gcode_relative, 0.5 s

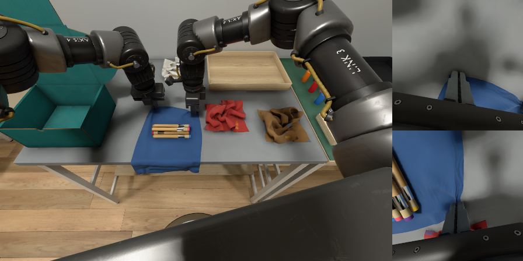R 557 -115 14, 0 0 -100, 96 -27 0, 2. L 624 36 15, 23 -5 -97, -22 -98 0, 2. Base. Head -14 55. Camera 119 -17 514, 56 -14 -82, -24 -97 0

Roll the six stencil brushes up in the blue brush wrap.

T1 G91 G1 X7.2 Y-2.4 Z4.1 A1.2 B-0.4 C0.0 S3.4
T2 G91 G1 X6.7 Y-1.7 Z6.4 A0.0 B-0.1 C0.0 S3.5
